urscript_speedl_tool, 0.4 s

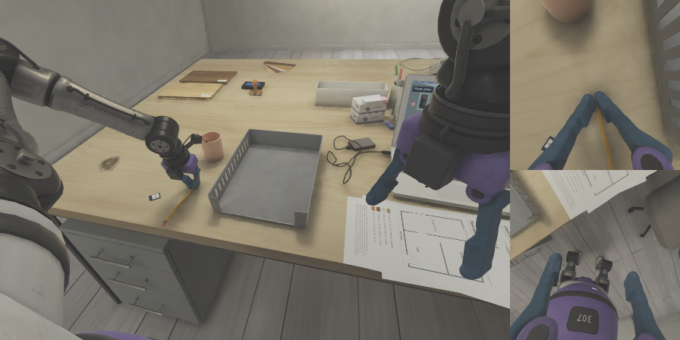R 166 242 190, 0 100 0, 49 0 -87, 100. L -225 503 586, 8 96 26, 96 0 -27, 1. Camera 519, -5 62 78, 100 8 0

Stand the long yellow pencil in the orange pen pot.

speedl(in_tool([0.000, 0.000, 0.000, 0.00, 0.00, 0.00]), a=5) # right
rq_move(0) # right
speedl(in_tool([-0.098, 0.000, -0.033, 0.00, -0.01, 0.00]), a=5) # left
rq_move(179) # left
